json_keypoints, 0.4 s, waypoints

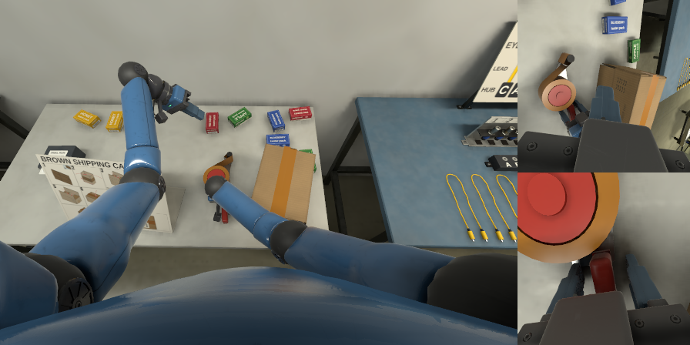R 469 140 798, 23 3 -97, 11 -99 0, 56. L 655 200 1086, 9 -63 -77, -19 -77 61, 0. Base. Head 0 61. Camera 96 0 1702, 48 0 -88, 0 -100 0
{"right": {"points": [440.8, 136.9, 914.5, 464.4, 178.1, 797.8, 472.7, 102.2, 797.7]}, "left": {"points": [644.5, 275.9, 1178.3, 653.1, 192.7, 1091.6, 657.0, 208.2, 1079.5]}, "base": [0.0, 0.0, 0.000], "head": [0.000, 1.071]}

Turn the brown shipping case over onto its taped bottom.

{"right": {"points": [429.9, 124.2, 1003.3, 453.5, 161.6, 888.8, 458.3, 110.6, 884.7]}, "left": {"points": [602.8, 241.6, 1116.2, 600.2, 148.3, 1040.2, 603.9, 162.2, 1025.8]}, "base": [0.1, 0.0, 0.000], "head": [0.002, 1.070]}
